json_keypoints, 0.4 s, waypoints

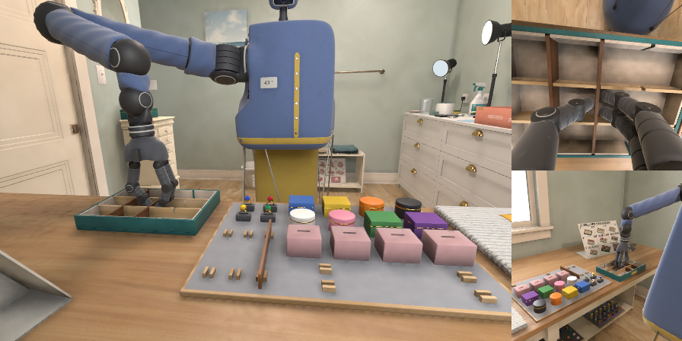R 606 -315 795, 0 5 -100, -2 100 5, 11, tips 0 -17 177, 15 16 178, -15 16 178. Base. Camera 1246 64 1059, -95 -15 -26, -15 99 -2
{"arm": {"points": [606.3, -321.6, 914.6, 606.8, -330.9, 794.0, 606.1, -300.0, 795.5], "thumb": [0.0, -17.3, 176.8], "index": [15.2, 16.5, 178.2], "middle": [-15.2, 15.8, 178.2]}, "base": [0.0, 0.0, 0.000]}

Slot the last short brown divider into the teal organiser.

{"arm": {"points": [606.2, -321.5, 924.0, 606.7, -332.8, 803.3, 605.9, -298.4, 805.0], "thumb": [0.0, -19.6, 176.7], "index": [15.2, 17.2, 178.2], "middle": [-15.2, 17.8, 178.2]}, "base": [0.0, -0.1, -0.001]}
